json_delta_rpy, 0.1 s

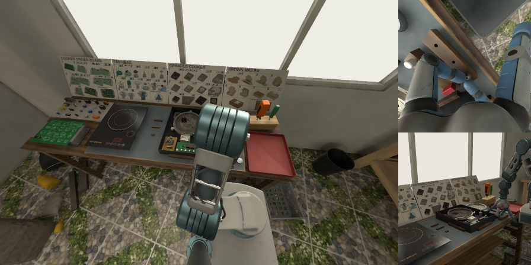R 325 96 25, 7 0 -100, 0 100 0, 3, tips 0 -11 127, 120 0 142, 0 11 126, -120 0 142. Base. Head 3 55. Camera 12 167 761, 57 3 -82, 5 -100 0

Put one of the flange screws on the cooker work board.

{"arm": {"position": {"x": 0.0, "y": 0.0, "z": -2.0}, "grip": 0.01}}
